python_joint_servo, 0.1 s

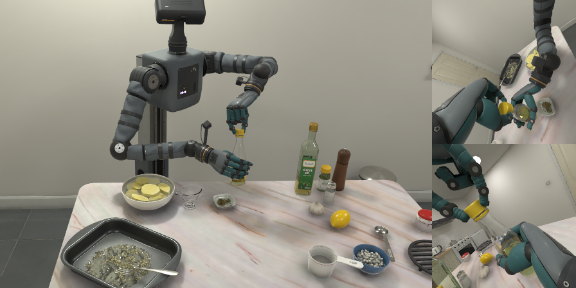R joints 6 38 -37 117 -50 -42 147, 508 -122 170, 77 59 -25, 64 -69 33, 14, tips 16 30 122, 21 62 125, 5 56 122, -13 65 120, -28 75 109. L joints 96 17 -82 84 110 -55 -46, 453 -119 283, 28 -20 -94, 27 96 -13, 13, tips 15 -25 124, 15 -63 124, 7 -43 65, -10 -41 57, -21 -40 52. Torso joints 841. Camera 1194 -1231 889, -54 72 -45, 78 62 6
right.servo_j([0.100, 0.660, -0.641, 2.040, -0.871, -0.732, 2.561])
right.gripper.move(0.014)
right.move_thumb(0.016, 0.030, 0.122)
right.move_index(0.021, 0.062, 0.125)
right.move_middle(0.005, 0.056, 0.122)
right.move_ring(-0.013, 0.065, 0.120)
right.move_little(-0.028, 0.075, 0.109)
left.servo_j([1.676, 0.294, -1.431, 1.466, 1.923, -0.954, -0.811])
left.gripper.move(0.013)
left.move_thumb(0.015, -0.025, 0.124)
left.move_index(0.015, -0.063, 0.124)
left.move_middle(0.007, -0.043, 0.065)
left.move_ring(-0.010, -0.041, 0.057)
left.move_little(-0.021, -0.040, 0.052)
torso.move(0.841)

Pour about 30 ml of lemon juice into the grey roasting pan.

right.servo_j([0.102, 0.658, -0.645, 2.043, -0.873, -0.741, 2.548])
right.gripper.move(0.000)
right.move_thumb(0.019, 0.053, 0.115)
right.move_index(0.021, 0.051, 0.121)
right.move_middle(0.004, 0.055, 0.122)
right.move_ring(-0.012, 0.061, 0.118)
right.move_little(-0.027, 0.073, 0.109)
left.servo_j([1.696, 0.331, -1.470, 1.547, 1.845, -0.858, -0.618])
left.gripper.move(0.000)
left.move_thumb(0.018, -0.058, 0.111)
left.move_index(0.020, -0.035, 0.111)
left.move_middle(0.007, -0.044, 0.064)
left.move_ring(-0.011, -0.042, 0.056)
left.move_little(-0.021, -0.041, 0.052)
